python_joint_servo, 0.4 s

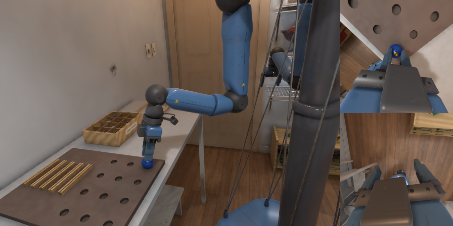R joints 33 -4 117 0 -93 0, 412 -432 81, 29 -19 -94, -54 -84 0, 94. L joints 83 -9 120 0 -95 -1, 128 566 68, 4 27 -96, 99 -14 0, 26. Torso joints 781. Base. Camera -489 751 477, 84 -40 -37, -46 -88 -9
right.servo_j([0.578, -0.066, 2.037, 0.002, -1.622, -0.006])
right.gripper.move(0.094)
left.servo_j([1.441, -0.149, 2.094, 0.008, -1.665, -0.010])
left.gripper.move(0.026)
torso.move(0.781)
base.move(0.000, 0.000, 0.000)

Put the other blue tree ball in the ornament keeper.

left.servo_j([1.439, -0.148, 2.094, 0.005, -1.667, -0.010])
left.gripper.move(0.009)
